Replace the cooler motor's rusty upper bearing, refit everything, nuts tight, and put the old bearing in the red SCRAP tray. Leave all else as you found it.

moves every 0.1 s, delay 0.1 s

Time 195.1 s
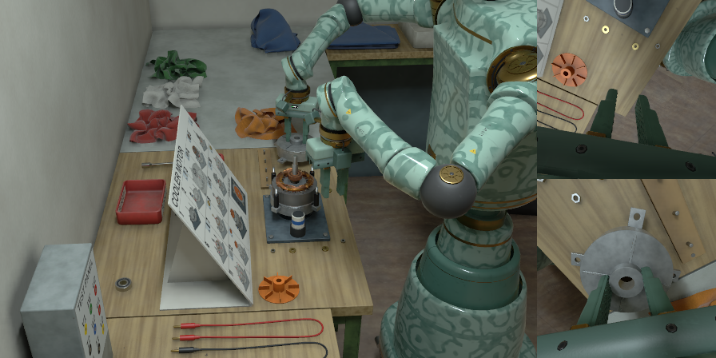C532 R517725652500600500404500528037e558648709 L532693537500600500595500532024e575653480

R501509500
R500505500
R500503499
R500502499
hold
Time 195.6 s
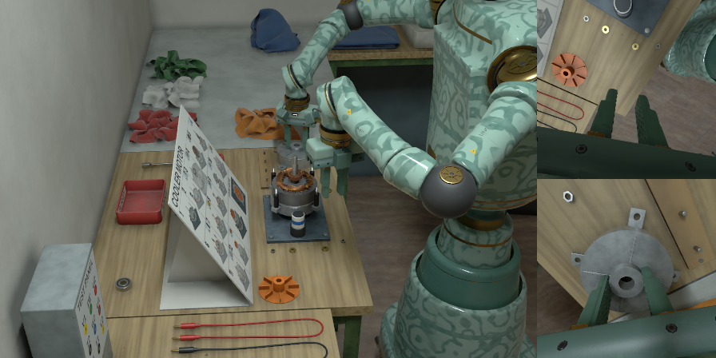C532 R517730652500600500404500528037e558651708 L532693537500600500595500532024e575653480

hold
R500499500
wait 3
R501500500500500500517 L500499500500500500524
hold
L501500500
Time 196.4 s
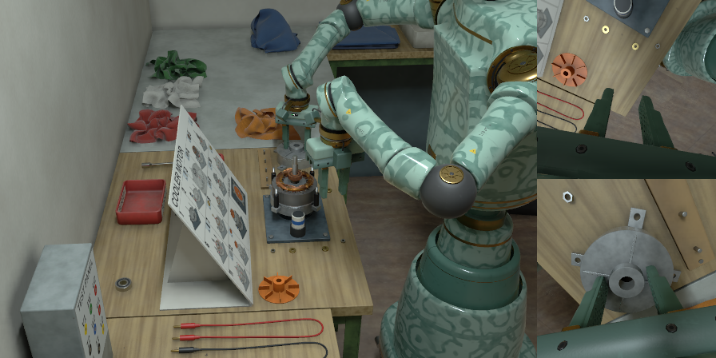C532 R517730652500600500404500528054e558651707 L532693537500600500595500532046e575653480

R500499500
R500496500 L500500502
R501489500 L498500506502501501500
R501481500499500500500 L495500510504502501500
R500472500 L493500514505503502500
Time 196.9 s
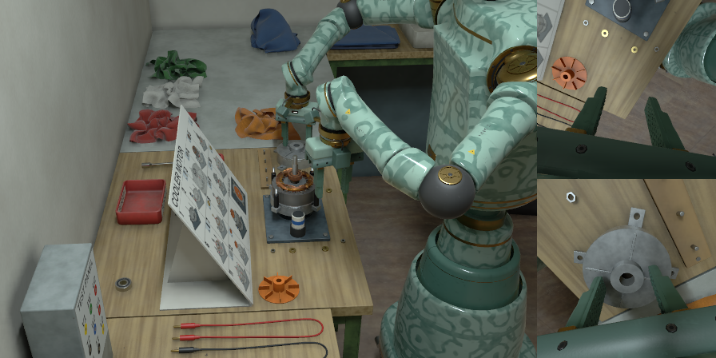C532 R518727652500600500404500528054e558650708 L532693538499600502595500531048e574654481

R500463498499500501500 L492500519507504503500
R500456492496499501500 L491500523509504503500
R499453484492497501500 L489500526509505503500
R497456475488495503500 L488501526509505502500
R496461465483494504500 L488501526510505502500e495518516
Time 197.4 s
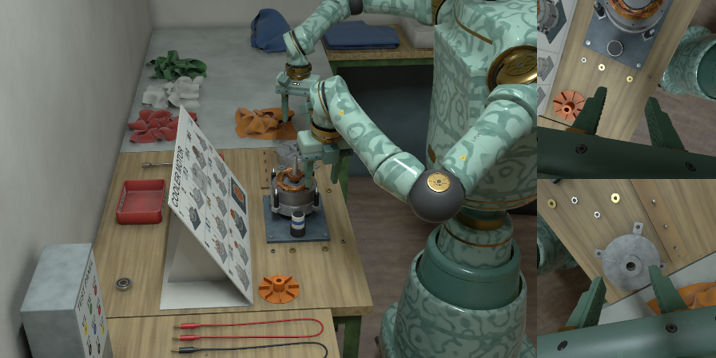C532 R517705647498600490403500525054e559641711 L526694550496598517597500523048e571659486

R496469456478492504500 L488500526510505503500e496519517
R496476451475491504500 L489500526510505503500
R496484450474491503500 L489500526510505502500
R496490450473492503500 L489500526510504502500
R497494451473492502500 L489500525509504502500
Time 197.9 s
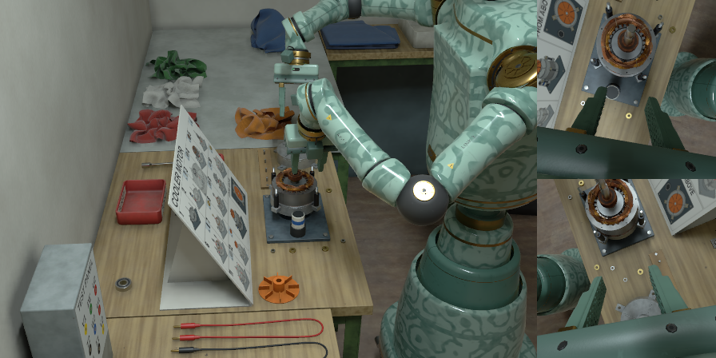C532 R514691621496586449400500509054e558643710 L520694565495593536599500514048e568668495

R498495455476492501500 L490499522508504502500
R498497463480494501500 L493500518507504501500
R498498472484495500500 L494500515506503501500
R499498480488497500500 L496499511505502501500
R500499488493498500500 L498499506
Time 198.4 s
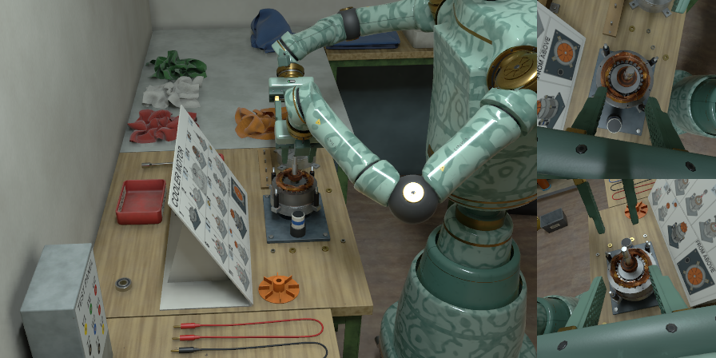C532 R513688601503561421400500496054e556657703 L515695575497587548600500507048e566673503

R501500495497499500500
R500500499499500500500
hold
hold
R501501495500500500460 L500505503e502506506
R502502490500500500460 L500510507
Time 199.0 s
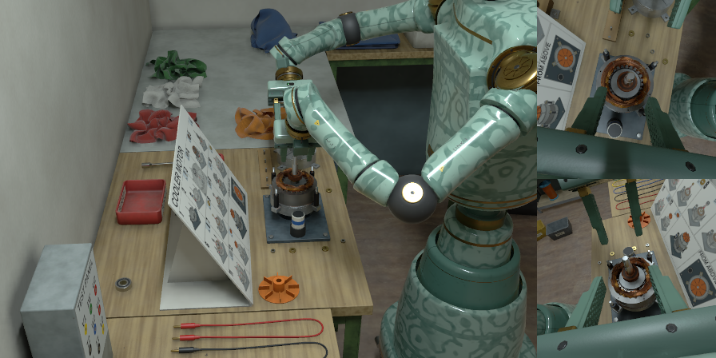C532 R513688599504557418400500495054e556660701 L514695576497587550600500507048e566674504

R502503485500500500460 L500515510
R501504482500500500479e492500489 L500519511
R501504480 L500520512
R501505481 L499520512
R502505484 L500517511
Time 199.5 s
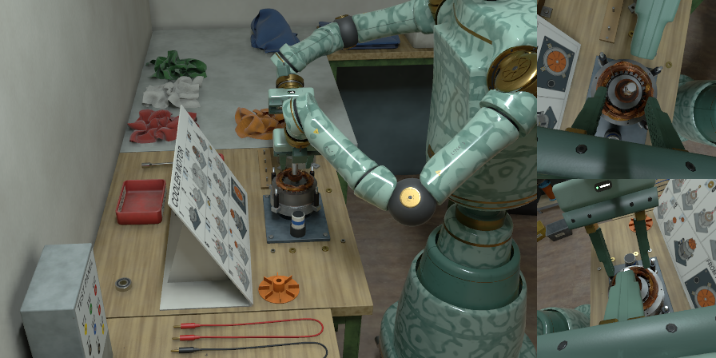C532 R513691590504557418400500495000e553660695 L514704582497587550600500507048e568679510

R502506488 L500513508
R501505493 L500509506
R501503496 L500506504
R500501498
hold
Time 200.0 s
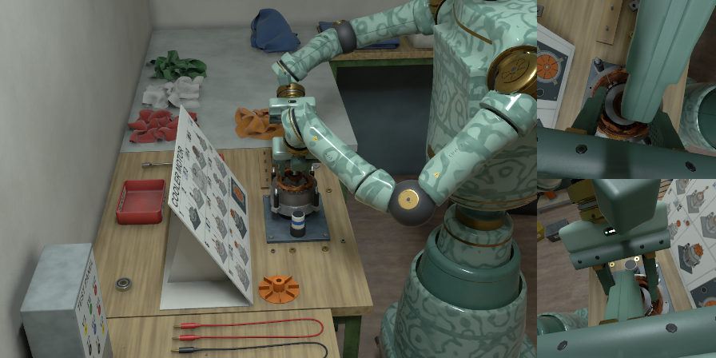C532 R514693584504557418400500495000e551662691 L514711586497587550600500507048e569683514

L500499500501500500500
hold
hold
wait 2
R501501500
R501503500
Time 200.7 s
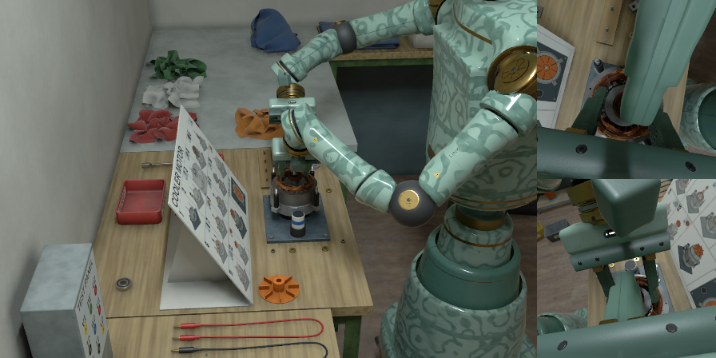C532 R514694584504557418400500495000e551663690 L514711586497586550600500507048e569683514

R501504500
R500504500
R500504500
R501504500
hold
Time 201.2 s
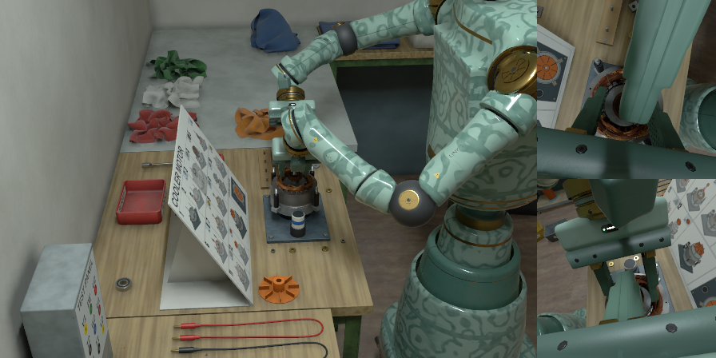C532 R514695584504557418400500495000e552664690 L514711586497586550600500507048e569683514

hold
hold
R500506501
R500507501
L500500500
hold
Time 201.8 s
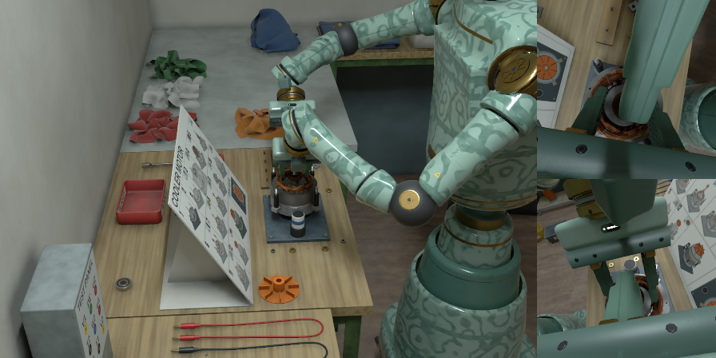C532 R514695584504556417400500495000e552664690 L514711586497586550600500507048e569683514

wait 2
L500500500500500500460
L500500500500500500460
L500500500500500500460
L499500499500500500490
L499500499500500500490
L499500499500500500490
hold
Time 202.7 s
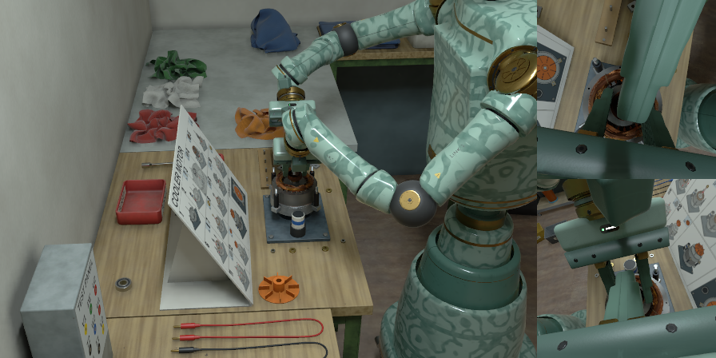C532 R514695584504556417400500495000e552664690 L514711586497586550600500506034e569683514

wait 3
L499498500
L499497500
L499494500
L499492499
L499489499
L499486500
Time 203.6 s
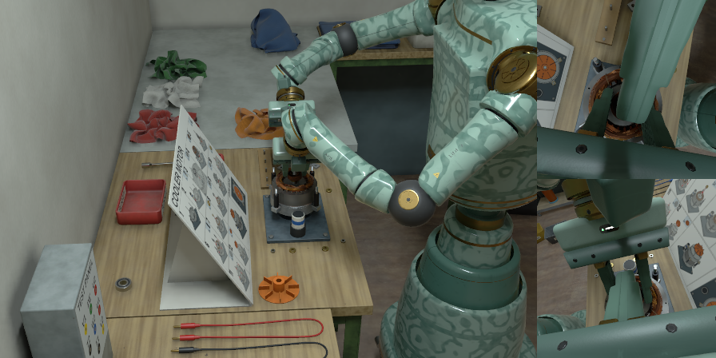C532 R513695584504556417400500495000e552664690 L514710586497587550600499506034e569683514

L500486500
L500490499
L500495499
L500494499
L500491499
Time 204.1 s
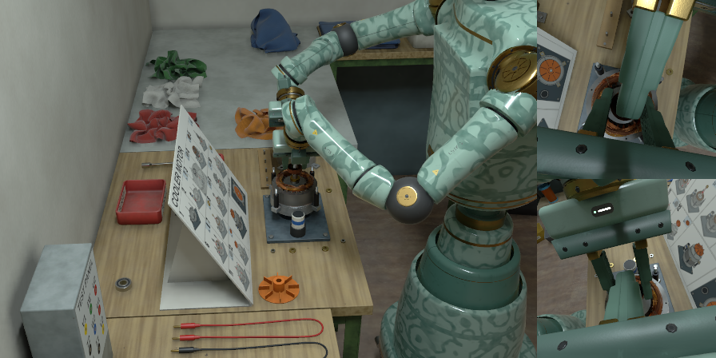C532 R513695584504556417400500495000e552664690 L514706586497586550600500506034e567680513

L500488499
L500494499
L500495500
L500494500
L500493500500500500500
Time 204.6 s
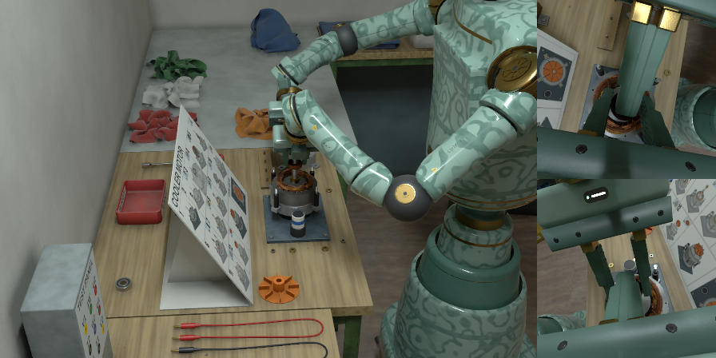C532 R513695584504556417400500495000e552664690 L514703586497587550600500506034e566679512

hold
hold
hold
hold
hold
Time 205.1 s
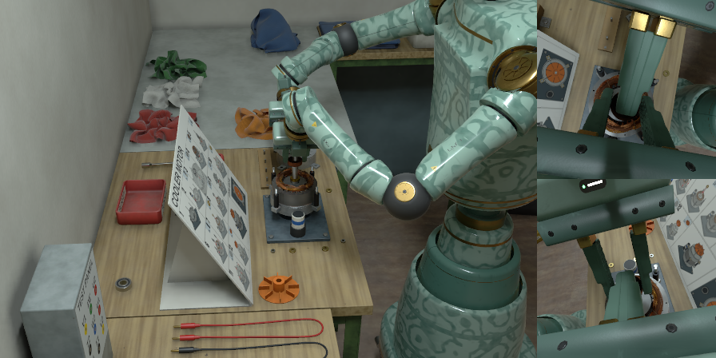C532 R514695584504556417400500495000e552664690 L514701586497586550600500507034e565678512

hold
R501500500
R501494502
R500490508
R500490518
R499492529 L501497500
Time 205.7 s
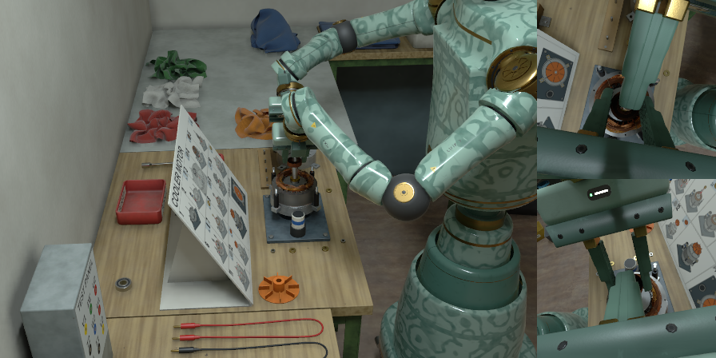C532 R514693587504557418400500495000e552662692 L514701586497587550600500506034e565678512

R498494535 L500495500e500500502
R500497525502500500500 L500490500
R502500512504501500500 L501484500
R503501507506502500500 L502476495
R504501510508502500500 L503473489
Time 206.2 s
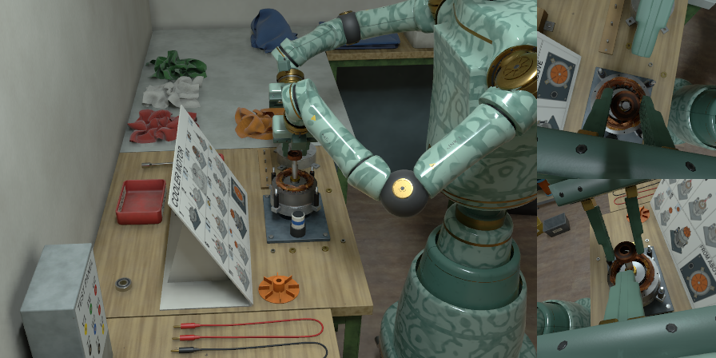C532 R514691599503560420400500496000e556659701 L514695586497587550600500507034e564676512

R505501513510502501500 L506482473
R506502515512503501500 L510493456
R506501515513504500500 L511499447e523500463
R506501516513503499500 L511502446e526500465
R506502517513503499500 L511508449e528501468
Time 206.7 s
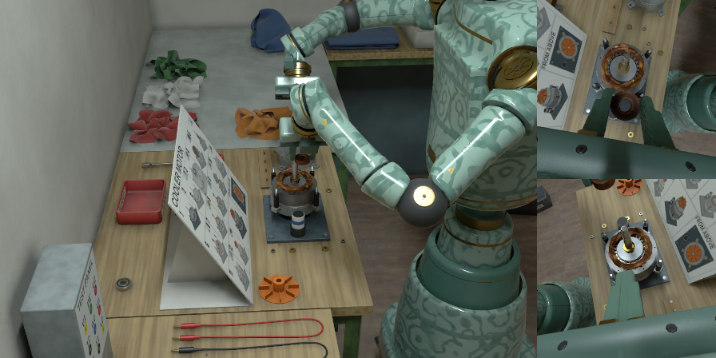C532 R516692607498576435400500502000e556652705 L518689565496586550600500507034e569671498

R506501517513503500500 L510516452
R506501516513503500500 L509528458
R506501516513503499500 L507538466
R506501517513503498500 L504546476
R506500517512503498500 L502550485e521524507
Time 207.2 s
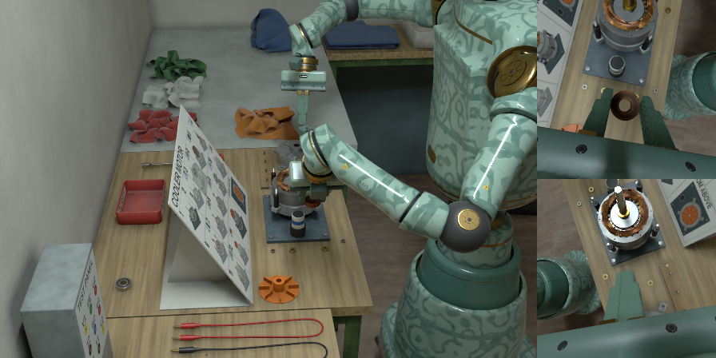C532 R519692617496589455400500509000e555644706 L523703542497586551600500506034e585675484

R506500517512503499500 L502552492e517526513
R507501517513503499500 L501550496e514522514
R507501517513503498500 L500543498e510518514
R506500517513503498500 L500535500
R507500517512503498500 L500525501
